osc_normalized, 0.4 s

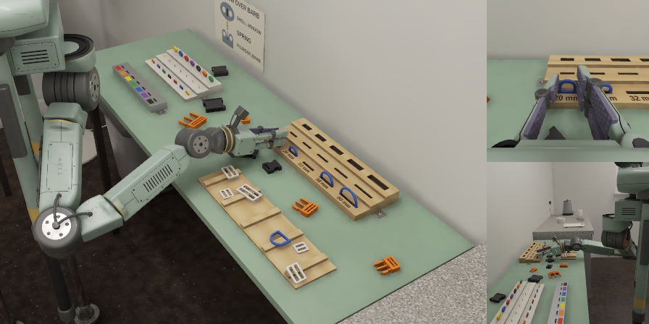R 711 -94 48, 93 28 -24, 29 -96 0, 27. Base. Camera 306 -1285 901, 21 77 -60, 97 -26 0

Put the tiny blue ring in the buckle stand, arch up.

[0.000, 0.000, -0.017, 0.000, 0.000, 0.000, 0.67, 0.000, 0.000, 0.000]
